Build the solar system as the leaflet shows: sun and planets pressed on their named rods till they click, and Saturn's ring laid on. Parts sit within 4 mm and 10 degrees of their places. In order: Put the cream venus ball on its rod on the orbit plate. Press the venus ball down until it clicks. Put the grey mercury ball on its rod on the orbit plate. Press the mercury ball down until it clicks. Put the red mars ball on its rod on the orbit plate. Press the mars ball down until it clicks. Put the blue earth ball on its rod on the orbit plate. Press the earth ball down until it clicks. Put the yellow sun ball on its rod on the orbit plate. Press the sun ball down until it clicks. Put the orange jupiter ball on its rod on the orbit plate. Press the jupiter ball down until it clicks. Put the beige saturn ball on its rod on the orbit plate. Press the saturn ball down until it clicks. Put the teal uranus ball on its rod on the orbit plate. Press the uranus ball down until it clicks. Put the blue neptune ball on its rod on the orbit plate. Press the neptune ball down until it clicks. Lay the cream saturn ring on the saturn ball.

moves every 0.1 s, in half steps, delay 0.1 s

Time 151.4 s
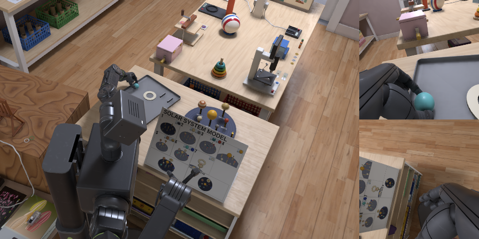C548 R520748397473547584553580472081t513490603i518589604m503590605r489590602l476588586e480723303 L470856625547588489476500403015t513480604i512441605m506464556r492466551l483467546e448797537

L499496498
L499492498
L499480498500502500500m500499499r500499498l500499499
L501464497500504500500t500493499i501507499
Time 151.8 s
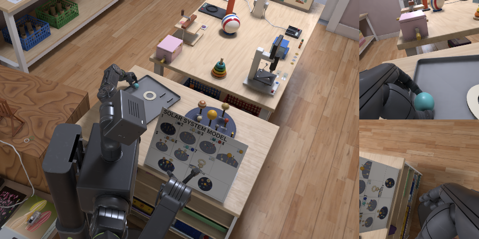C548 R520748397473547584553580472081t513490603i518589604m503590605r489590602l476588586e480723303 L470855625547588488476500403015t513480604i512441605m506463554r492466548l482466544e447796537

L501436497500508500500t500496499i501505499m500499500r499499499e459474495
L502402496500512500500m500500502r499499501l500499501
L507372493500514500500t500494499i501506499l500500501
L517354489501516497500t500492499i501507499
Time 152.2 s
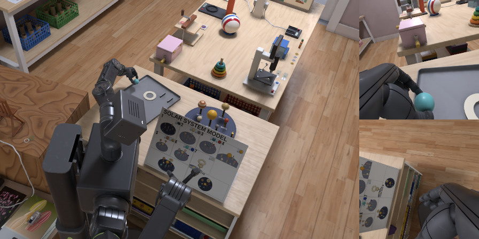C548 R519748397473547584553580472081t513490603i518589604m503590605r489590602l476588586e480723303 L470842625546588486471500404016t513481604i513441605m506463555r491465549l482466545e439791536

L529348482501520497500t500491498i501508498
L543350475499522498500t500490498i501509498m500500499r500499499l500499499
L562360463500524500500t501490498i501510498m500499498
L580376451500524500500t501489498i501511498r500499498l500499498
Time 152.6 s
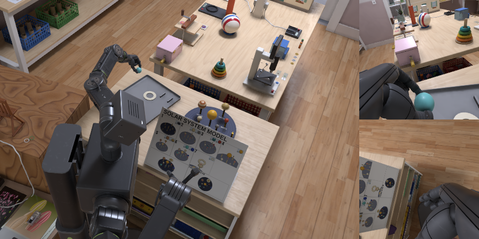C548 R519748397473547584553580472081t513490603i518589604m503590605r489590602l476588586e480723303 L476819621544588481461500408015t512480604i513441605m506463554r491464548l482465544e433781536

L599398439499524498500
L612422431499524498500m500500499e488464500
L623446422499522498500e494474502
L629466416499520498500
